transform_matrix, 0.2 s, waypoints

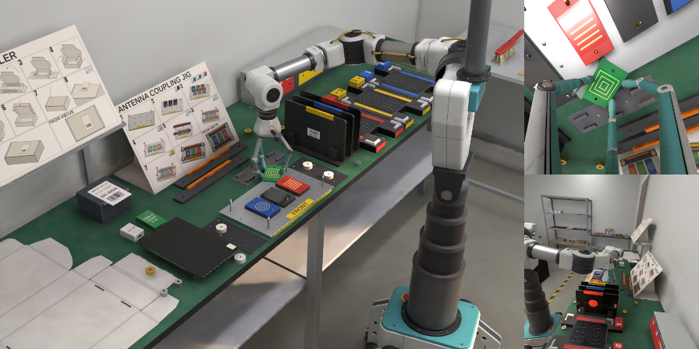R 585 4 16, -1 0 -100, 97 26 -1, 53, tips 0 -43 199, 23 16 199, -23 15 199. Base. Camera -221 1916 1368, 33 -77 -55, -92 -39 0
matrix: -0.256 0.967 -0.006 0.585 0.967 0.256 -0.002 0.004 -0.001 -0.006 -1.000 0.016; gripper: 0.053; thumb: 0.000 -0.043 0.199; index: 0.023 0.016 0.199; middle: -0.023 0.015 0.199
base: 0.000 0.000 0.000

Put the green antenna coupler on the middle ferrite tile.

matrix: -0.256 0.967 -0.003 0.585 0.967 0.256 -0.001 0.003 -0.001 -0.003 -1.000 0.021; gripper: 0.039; thumb: 0.000 -0.039 0.199; index: 0.021 0.012 0.198; middle: -0.021 0.012 0.198
